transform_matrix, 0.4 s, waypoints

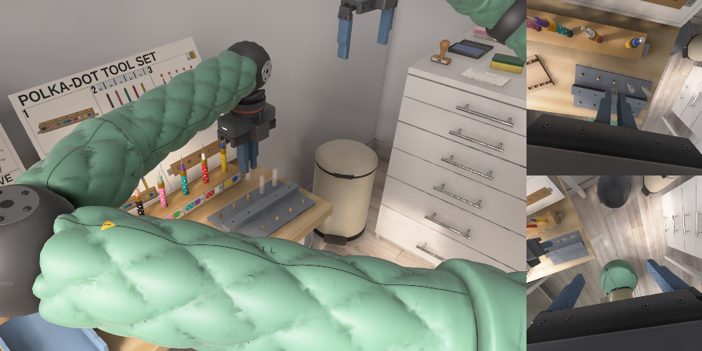R 636 -81 308, 0 0 -100, 0 -100 0, 110. L 698 166 100, 0 0 -100, 7 -100 0, 11. Camera 108 635 620, 61 -53 -59, -65 -76 1
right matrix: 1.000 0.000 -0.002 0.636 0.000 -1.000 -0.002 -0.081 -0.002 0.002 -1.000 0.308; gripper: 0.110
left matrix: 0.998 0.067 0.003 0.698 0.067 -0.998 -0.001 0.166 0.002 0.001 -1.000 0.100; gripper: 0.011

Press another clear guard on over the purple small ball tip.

right matrix: 1.000 0.000 -0.001 0.636 0.000 -1.000 -0.001 -0.081 -0.001 0.001 -1.000 0.308
left matrix: 0.995 0.098 0.002 0.706 0.098 -0.995 -0.002 0.180 0.002 0.002 -1.000 0.183; gripper: 0.000
